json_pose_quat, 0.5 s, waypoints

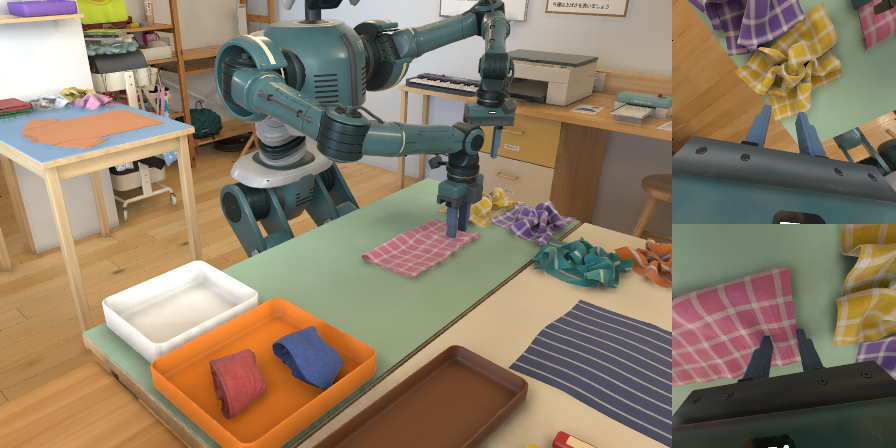R 437 34 14, -1 1 -100, 1 100 1, 34. L 376 236 129, -1 -1 -100, -71 -70 1, 35. Base. Camera 1028 -982 565, -62 66 -42, 73 69 -1
{"right": {"position": [0.437, 0.034, 0.014], "rotation": [0.003, -0.005, -1.000, -0.003], "gripper": 0.034}, "left": {"position": [0.376, 0.236, 0.129], "rotation": [0.004, 0.922, -0.388, -0.002], "gripper": 0.035}, "base": [0.000, 0.000, 0.000]}

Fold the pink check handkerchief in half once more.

{"right": {"position": [0.437, 0.029, 0.012], "rotation": [0.004, -0.004, -1.000, -0.001], "gripper": 0.022}, "left": {"position": [0.377, 0.236, 0.129]}}
